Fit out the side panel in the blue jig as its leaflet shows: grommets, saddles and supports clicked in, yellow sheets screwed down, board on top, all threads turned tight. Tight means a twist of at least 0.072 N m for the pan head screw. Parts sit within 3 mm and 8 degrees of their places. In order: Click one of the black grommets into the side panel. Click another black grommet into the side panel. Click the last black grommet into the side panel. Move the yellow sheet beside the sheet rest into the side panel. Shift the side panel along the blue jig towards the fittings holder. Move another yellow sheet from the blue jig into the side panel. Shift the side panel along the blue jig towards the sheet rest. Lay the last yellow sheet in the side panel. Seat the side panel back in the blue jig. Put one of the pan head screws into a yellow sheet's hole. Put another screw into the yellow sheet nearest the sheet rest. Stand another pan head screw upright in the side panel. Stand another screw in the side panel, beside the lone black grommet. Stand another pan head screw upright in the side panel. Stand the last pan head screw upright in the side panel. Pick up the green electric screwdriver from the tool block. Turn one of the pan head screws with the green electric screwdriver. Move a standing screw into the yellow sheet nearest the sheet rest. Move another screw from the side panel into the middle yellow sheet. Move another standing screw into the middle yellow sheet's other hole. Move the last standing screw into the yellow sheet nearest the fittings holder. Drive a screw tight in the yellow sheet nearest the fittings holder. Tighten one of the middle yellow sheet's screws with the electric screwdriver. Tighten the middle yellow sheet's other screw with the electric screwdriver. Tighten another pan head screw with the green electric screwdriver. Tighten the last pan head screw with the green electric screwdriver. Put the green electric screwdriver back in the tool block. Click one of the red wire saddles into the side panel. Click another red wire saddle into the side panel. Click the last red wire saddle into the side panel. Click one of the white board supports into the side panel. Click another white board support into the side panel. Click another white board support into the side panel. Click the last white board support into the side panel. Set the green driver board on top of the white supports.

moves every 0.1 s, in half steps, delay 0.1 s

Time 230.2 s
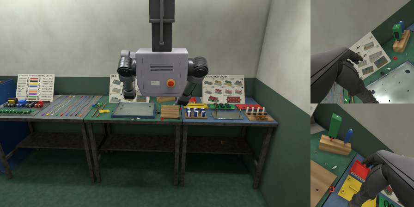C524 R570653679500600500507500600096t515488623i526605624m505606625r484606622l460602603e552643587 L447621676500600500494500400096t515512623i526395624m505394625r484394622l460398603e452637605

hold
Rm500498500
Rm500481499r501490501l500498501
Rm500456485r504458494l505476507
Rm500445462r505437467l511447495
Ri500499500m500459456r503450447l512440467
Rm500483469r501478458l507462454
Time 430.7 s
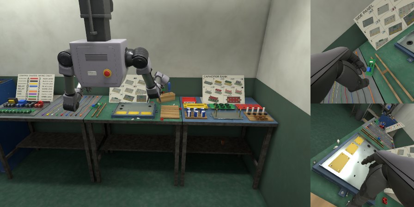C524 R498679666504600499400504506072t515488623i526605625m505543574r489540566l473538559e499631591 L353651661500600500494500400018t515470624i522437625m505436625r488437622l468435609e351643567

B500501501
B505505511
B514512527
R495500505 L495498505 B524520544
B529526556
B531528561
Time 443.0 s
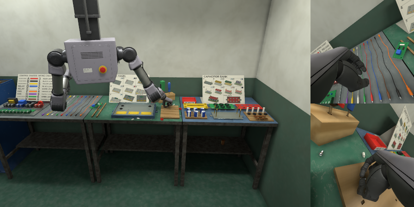C524 R530705683503600504581495558001t515533608i521554609m505544565r488541558l473538554e499635588 L307651658500600500519500402018t515470624i522437625m505436625r488437622l468435609e330643567

Rt500488500m500500506l500500504
Rt500491500m500500505r500500504l500500503
Rt500496500
Rt500499500m500500502
Rt500501500l500500501
Rt500502500
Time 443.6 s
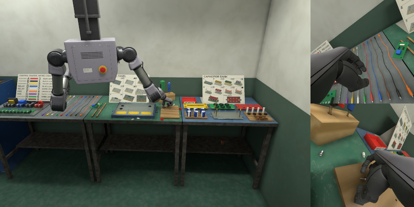C524 R530705683503600504581496558018t515520607i522564609m505543574r489540566l473537559e499635588 L307651657500600500519500402018t515470624i522437625m505436625r488437622l468435609e330643567

Rt500503500
Rt501503500
Rt501503500
Rt500503500
Rt500502501
hold
Rt500500501
Rt500500501
hold
R500494500t499500501
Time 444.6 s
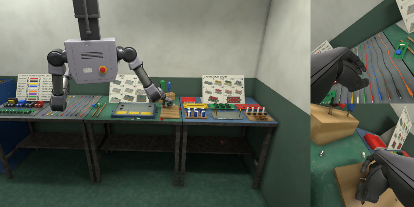C524 R530705683503600504581496558013t516526608i522564609m505543574r489540566l473538560e499635588 L307651658500600500519500402018t515470624i522437625m505436625r488437622l468435609e330643567

R500482500
R502472501502500499500
R502468499t500501499
R503472497503498505500t500502499
R506482493510494517500t500503499
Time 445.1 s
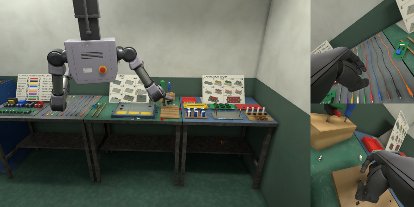C524 R530699683503600505581494558013t515526609i522564609m505543574r489540566l473538560e502633586 L307651658500600500519500402018t515470624i522437625m505436625r488437622l468435609e330643567

R511490488514490524500t500503500
R512494485516486527500
R512498487518486527500
R511500488517488529500
R509500490513490522500
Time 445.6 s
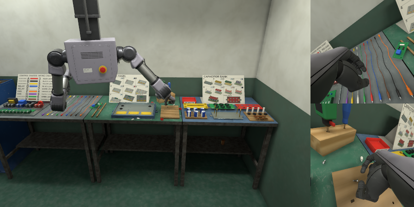C524 R532696680479596518574504567010t515529608i522564609m505543574r489540566l473538560e516624578 L307651658500600500519500402018t515470624i522437625m505436625r488437622l468435609e329643567

R505498495508496510500
hold
hold
hold
hold
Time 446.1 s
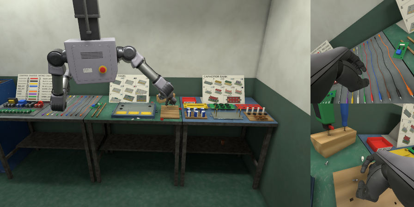C524 R532696680471593522572506569010t515529608i522564609m505543574r489540566l473538560e520619576 L307651658500600500519500402018t515470624i522437625m505436625r488437622l468435609e330643567

hold
R501500498
hold
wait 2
R496514509498488501500t500502500i500498500
R493530519498480501500t501501499i500498499l500500499
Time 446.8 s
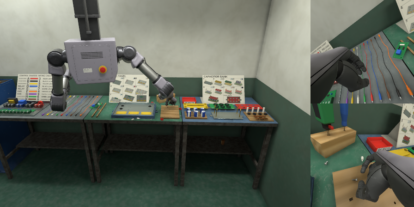C524 R533696679471593522572506569010t515529608i522564609m505543574r489540566l473538560e520619576 L307651658500600500519500402018t515470624i522437625m505436625r488437622l468435609e330643567

R494534515500486500500t500499500i500499500l500500499
R495534505t500499500l500501500
R499528498t500502500i500498500m500500498r500500498l500500499
R498518499t500501500i500500501m500500501r500500501l500500501
R500508500t500503499i500497499m500500499r500500499l500500499
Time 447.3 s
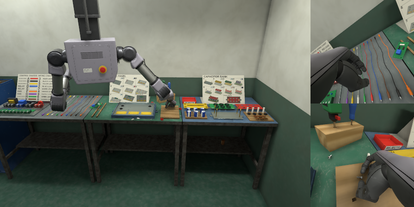C524 R531704682469593518565507576008t515530608i522562609m505543574r489540565l473538559e514625581 L307651657500600500519500402018t515470624i522437625m505436625r488437622l468435609e330643567

Rt500501501i500501501m500500501r500500501l500500501
hold
Rt500499501i500499501
Ri500496501
hold
Ri500495500
Ri500495500
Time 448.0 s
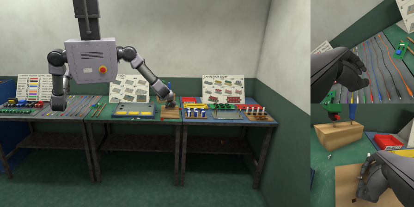C524 R531705682469593518565506576007t516529608i522559610m505543574r489540566l473538560e514625581 L307651658500600500519500402018t515470624i522437625m505436625r488437622l468435609e330643567

Ri500495500
Ri500495500
Ri500495500
Rt500504500i500499499m500500499r500500499l500500499
Rt500504499i500500498m500500497r500500497l500500497
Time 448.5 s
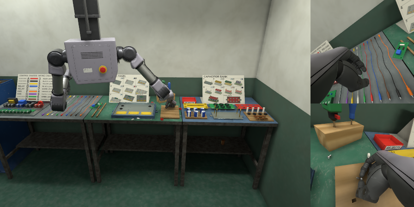C524 R531705682469593518565507576003t516529608i521552610m505543574r489540566l473538560e514625581 L307651658500600500519500402018t515470624i522437625m505436625r488437622l468435609e330643567

Rt500506499i500498498
Rm500500497r500500497
Ri500498500m500500497r500501497l500500498
Rm500500497
Rt500504500l500501498
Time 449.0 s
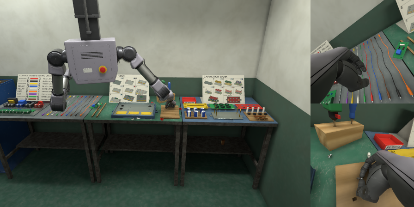C524 R531705682469593518565507576001t516531607i521551608m505543570r489540562l473538557e514625581 L307651657500600500519500402018t515470624i522437625m505436625r488437622l468435609e330643567

R500502500
R500494500m500501499
R500484500
R500468500i500498499
R500458500
